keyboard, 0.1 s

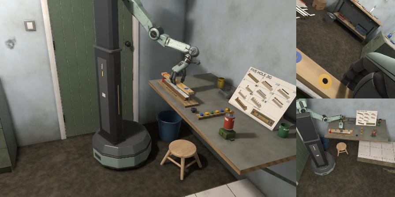R 245 748 1862, -2 100 1, -94 -2 -35, 38, tips 19 27 148, 30 84 150, 8 84 150, -13 51 68. Base. Camera 854, 1 43 90, 100 -2 0

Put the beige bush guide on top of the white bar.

> d1 f1 x14
